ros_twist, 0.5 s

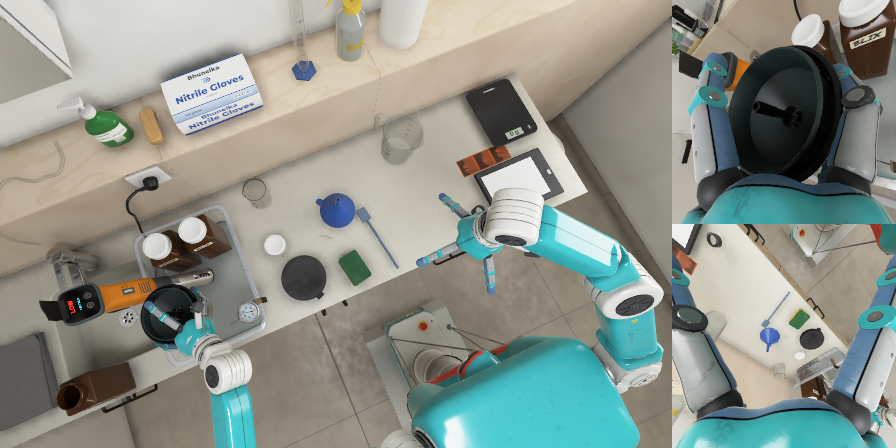R 420 2 426, 0 0 -100, 0 100 0, 126, tips 0 -100 104, 101 0 104, 0 101 104, -101 0 104. L 536 623 294, 73 47 -49, 54 -84 1, 115, tips 0 64 124, 76 0 122, 0 -65 124, -87 0 116. Camera 403 285 1150, 21 -9 -97, -40 -92 0

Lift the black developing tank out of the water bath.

right_twist: {linear: {x: 0.018, y: -0.057, z: -0.045}, angular: {x: 0.18, y: -0.18, z: 0.22}}
right_gripper: {position: 0.126}
right_thumb: {thumb_x: 0.000, thumb_y: -0.003, thumb_z: -0.002}
right_index: {index_x: -0.005, index_y: 0.000, index_z: 0.003}
right_middle: {middle_x: 0.000, middle_y: -0.005, middle_z: 0.003}
right_ring: {ring_x: 0.005, ring_y: 0.000, ring_z: 0.003}
left_twist: {linear: {x: 0.051, y: -0.133, z: 0.002}, angular: {x: 0.00, y: 0.00, z: -0.11}}
left_gripper: {position: 0.101}
left_thumb: {thumb_x: 0.000, thumb_y: 0.000, thumb_z: 0.000}
left_index: {index_x: 0.000, index_y: 0.000, index_z: 0.000}
left_middle: {middle_x: 0.000, middle_y: 0.000, middle_z: 0.000}
left_ring: {ring_x: 0.000, ring_y: 0.000, ring_z: 0.000}
